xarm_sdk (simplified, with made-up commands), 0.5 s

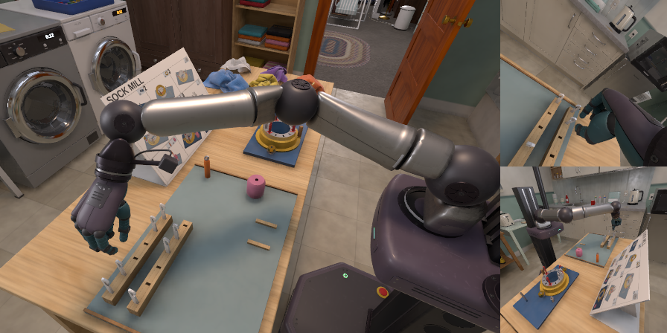R 614 352 140, -1 0 -100, -9 100 0, 5, tips 15 33 124, 15 61 126, 6 44 74, -10 40 66, -21 39 60. Base. Camera 286 516 624, 28 -69 -67, -90 -43 7
arm.set_servo_cartesian([614.2, 352.2, 139.9, 179.9, -0.3, -174.6])
arm.set_gripper_position(40)
arm.move_thumb(15.0, 32.8, 124.3)
arm.move_index(15.3, 61.1, 125.9)
arm.move_middle(6.3, 43.5, 74.0)
arm.move_ring(-9.6, 40.0, 66.3)
arm.move_little(-21.1, 39.0, 59.5)
base.move(0.0, 0.0, 0.0)

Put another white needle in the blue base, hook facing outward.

arm.set_servo_cartesian([616.2, 369.7, 97.8, 180.0, 0.1, -173.4])
arm.set_gripper_position(34)
arm.move_thumb(15.0, 32.2, 123.8)
arm.move_index(15.2, 61.7, 125.9)
arm.move_middle(6.3, 43.3, 73.7)
arm.move_ring(-9.6, 40.3, 65.5)
arm.move_little(-21.3, 39.5, 59.2)
